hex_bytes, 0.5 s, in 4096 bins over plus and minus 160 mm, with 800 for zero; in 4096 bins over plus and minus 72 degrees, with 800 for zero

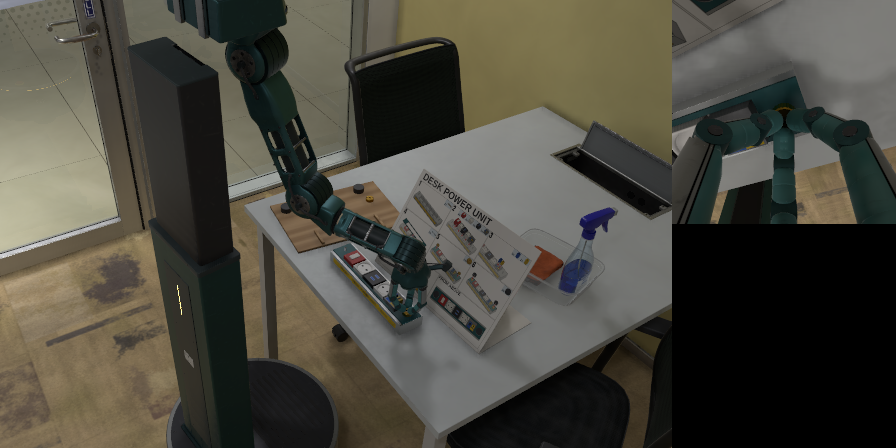R 212 1254 1260, 1 100 -1, -31 -1 -95, 5, tips 0 -10 152, 10 6 153, -9 5 153. Base. Camera 1323, 2 62 78, 100 -2 0

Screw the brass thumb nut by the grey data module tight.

8007FB80080380B1ADF34800800800800800800800800800800800800
